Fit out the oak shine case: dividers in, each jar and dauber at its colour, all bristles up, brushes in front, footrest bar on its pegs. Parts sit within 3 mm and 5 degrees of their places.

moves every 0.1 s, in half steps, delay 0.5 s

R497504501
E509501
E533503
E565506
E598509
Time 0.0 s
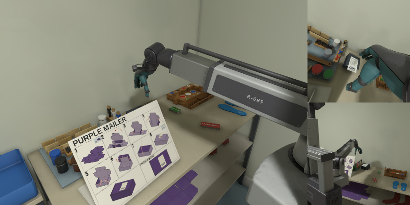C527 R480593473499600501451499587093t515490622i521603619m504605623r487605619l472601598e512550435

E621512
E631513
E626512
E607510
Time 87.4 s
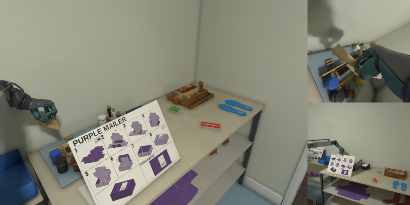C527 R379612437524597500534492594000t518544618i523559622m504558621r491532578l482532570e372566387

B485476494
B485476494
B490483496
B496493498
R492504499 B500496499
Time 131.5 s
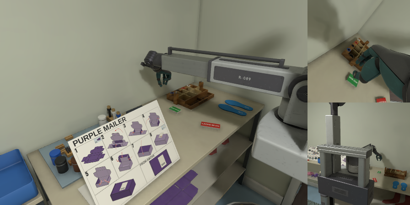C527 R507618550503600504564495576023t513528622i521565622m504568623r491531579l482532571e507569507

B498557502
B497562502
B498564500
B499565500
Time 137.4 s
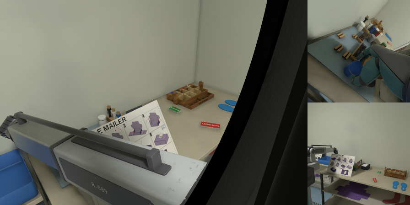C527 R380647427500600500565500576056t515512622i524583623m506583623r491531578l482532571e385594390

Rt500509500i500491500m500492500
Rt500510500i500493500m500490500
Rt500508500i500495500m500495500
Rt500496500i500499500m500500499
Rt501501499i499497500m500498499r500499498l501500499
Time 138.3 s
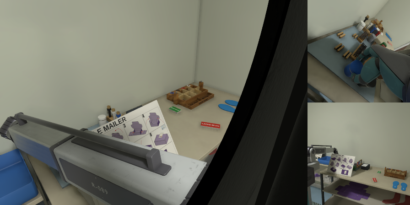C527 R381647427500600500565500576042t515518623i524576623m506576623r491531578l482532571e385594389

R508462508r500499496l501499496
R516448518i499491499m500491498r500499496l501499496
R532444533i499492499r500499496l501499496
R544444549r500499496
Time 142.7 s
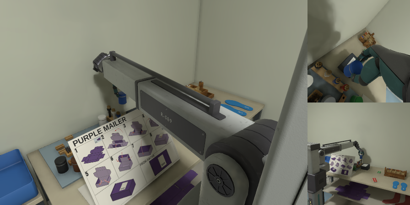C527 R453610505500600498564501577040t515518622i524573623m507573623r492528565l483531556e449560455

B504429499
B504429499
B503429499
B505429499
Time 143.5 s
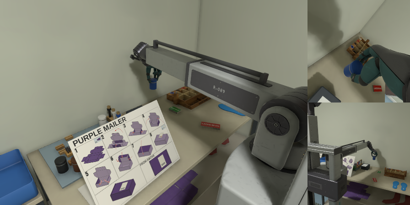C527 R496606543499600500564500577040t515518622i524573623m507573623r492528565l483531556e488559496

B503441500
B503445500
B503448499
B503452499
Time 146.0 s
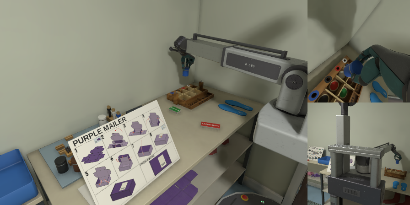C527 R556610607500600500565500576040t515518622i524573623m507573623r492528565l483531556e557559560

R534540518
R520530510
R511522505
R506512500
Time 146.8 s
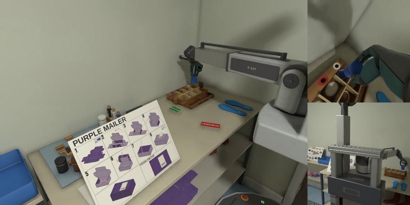C527 R574629619500600500565500576040t515518622i524573623m506572622r492529564l483531556e573576570

hold
R501496498
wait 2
R503500499
hold
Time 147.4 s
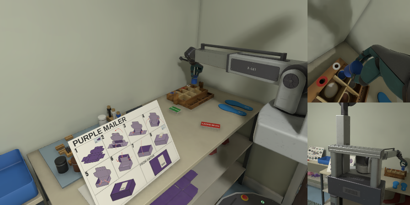C527 R575630619500600500565500576040t515518622i524573623m506572622r492529564l483531556e573577570

R502502496
R500508496
R499518497498500499500
R499534497
R499546497
R501552498
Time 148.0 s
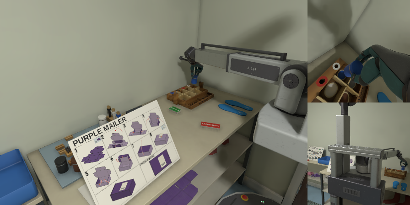C527 R575630619500600500565500576040t515518622i524573623m506572622r492529564l483531556e573576570

R503550499
R503542499
R501530498
R501522498
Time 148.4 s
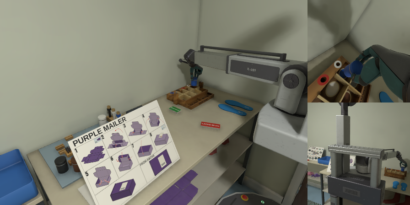C527 R574635618501600499565500576040t515518622i524573623m506572622r492529564l483531556e572580570

R501516498
hold
R503502499t500514497
R503502499
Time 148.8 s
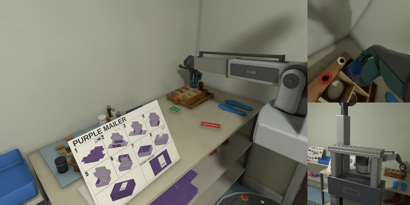C527 R574645618501600499565500576040t515518622i524573623m506572622r492529564l483531556e572589570

hold
Rt500511498i499495499m500494498
Rt500504500i500498500m500498500r500500499
Rt500499500i500501500m500501500r500500501
Rr499500500
Ri500501500m500501500r500500499
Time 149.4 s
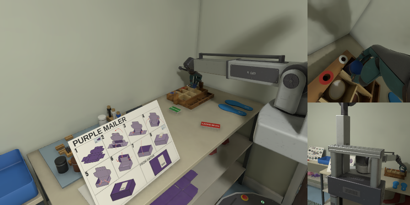C527 R574648618501600499565500576040t515518622i524573623m506572622r492529564l483531556e572592570

Rt500499500i500501500m500501500r500500499
Rt500497500i500503500m500503500
Rt500494500i500506500m500507500r500500503l500499504
Ri500506500r500499505l499500505
Rt500496500r499502509l499501509
Rt500499500i500502500m500502500r499502507l500501508
R501488498t500501500r499503507l500501507
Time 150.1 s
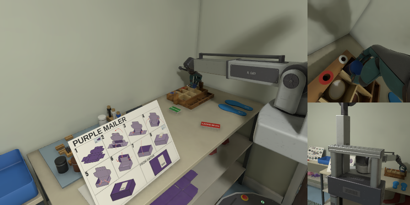C527 R574648618501600499565500576044t515516622i524575623m506574622r493529564l483531556e572592570

R501474498t500503500r500501503l500501502
R499456497r500501503l500501502
R496442494500498500500l500501502
R484434481500494500500l500500503
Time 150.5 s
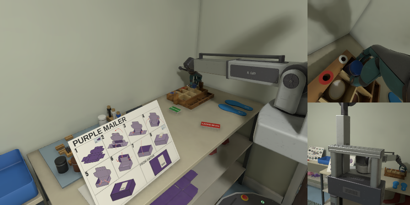C527 R574648618501600499565500576055t515510622i524581623m506581622r492528570l482531562e572592570

R472434469500490500500
R461448458500480500500
R453470451500468500500
R446486443500464500500
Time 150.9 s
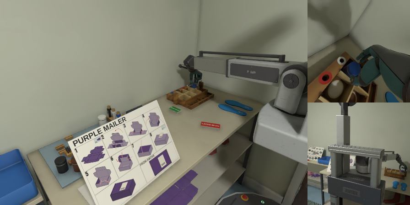C527 R574642618501600499565500576054t515513622i524581623m506582622r492531577l482532568e572587570

R438496436500462500500
R435500432499462502500
R434502430499464502500
R436500430499464502500
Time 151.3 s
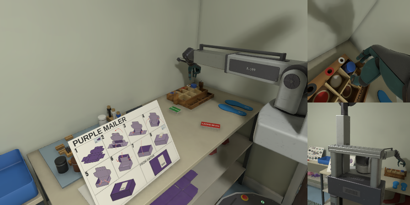C527 R568629612501600499557500582053t515513622i524581623m506582622r492531578l482532570e569576563

R436500430499464502500
R435500432499464502500
R435502432499464502500
R435502432499464502500
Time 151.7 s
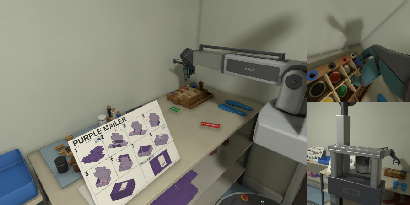C527 R554627598501600500532500595053t515513622i524581623m506582622r492531578l482532570e564574547

R435500432499464502500
R435500432497462501500
R435500432497462501500
R435500432499464502500
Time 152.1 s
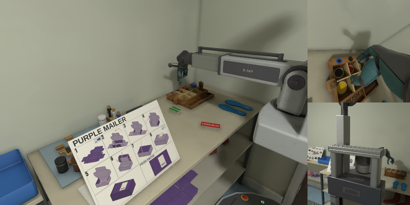C527 R539627583501600500504500600053t515513622i524581623m506582622r492531578l482532570e559574532

R435500432499464502500
R435500432499464502500
R435500432497464501500
R435500432497464501500
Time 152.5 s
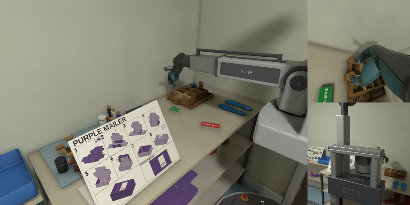C527 R524627567501600500476500597053t515513622i524581623m506582622r492531578l482532570e553574520

R435500432499462502500
R435500432499462502500
R435500432497464501500
R433500431497464501500
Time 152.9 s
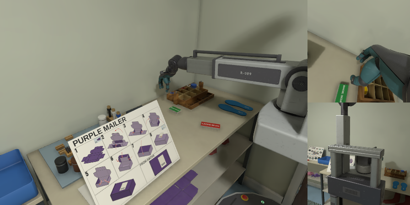C527 R508627550501600501447500585053t515513622i524581623m506582622r492531578l482532570e545574508

R432500433498464504500
R434500434498464504500
R435500432497462501500
R435500432497462501500
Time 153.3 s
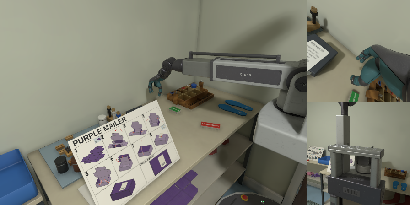C527 R495627537501600501428500569053t515513622i524581623m506582622r492531578l482532570e539574502

R434500434497464501500
R435500432497464501500
R435500432499464502500
R434500434499464502500
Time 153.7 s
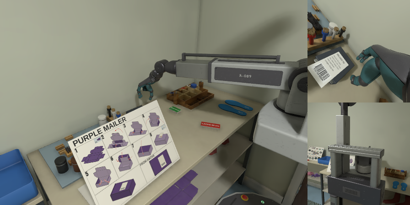C527 R479627522501600501411500546053t515513622i524581623m506582622r492531578l482532570e529574496

R434500434497462501500
R433500431497462501500
R435504432497464501500
R441512439499466502500
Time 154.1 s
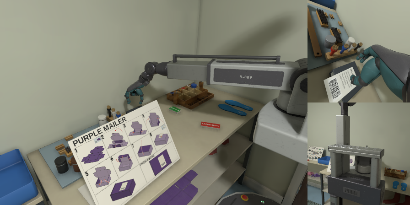C527 R464627506501600500402501519053t515513622i524581623m506582622r492531578l482532570e517574490

R450522449499468502500
R464534461498476499500
R478542474498488499500
R488538487499496502500
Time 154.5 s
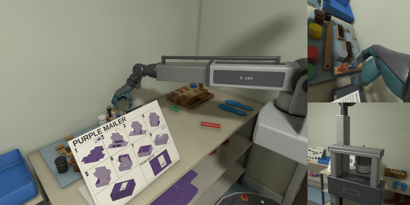C527 R449627491500600501400500491053t515513622i524581623m506582622r492531578l482532570e502574485

R496528494
R501514498
hold
hold
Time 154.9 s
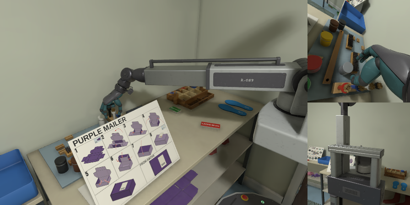C527 R438632480500600501405501468053t515513622i524581623m506582622r492531578l482532570e488578481

hold
hold
hold
R504498502
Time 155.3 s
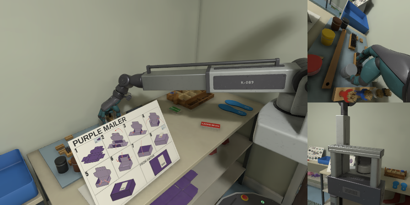C527 R436638477500600500406500466053t515513622i524581623m506582622r492531578l482532570e486584480

hold
R504500500
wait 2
R503508499500498500500t500498500i500502500m500502500
R503518499
R503530499
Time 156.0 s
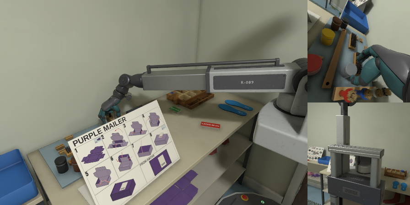C527 R436638478500600500406500467053t515513622i524581623m506582622r492531578l482532570e487584480

R503536497
R503530499
R503522499
R503512499
hold
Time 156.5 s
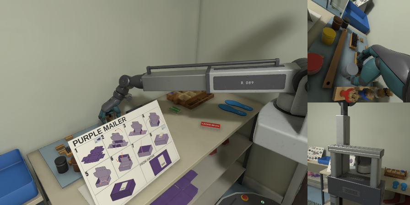C527 R436640478500600500406500466056t515512622i524583623m506583622r492531578l482532570e487585480

hold
Rt500501500i500497500m500499500
Rt500504500i500493500m500495500
Rt500508500i500490500m500492500
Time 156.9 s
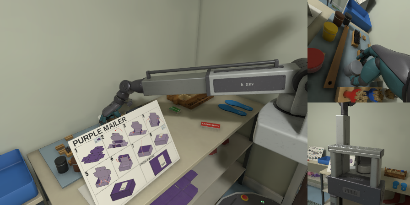C527 R436647477500600500406500466057t515512622i524583623m506584622r492531578l482532570e487591480

Rt500510500i500494500m500490500
Rt500509500i500495500m500494500
Rt500495500i499500500m500496500
Rt501500499i499497500m500499500r500500499
Rt501507498i499494499m500496499r500499496l501500497
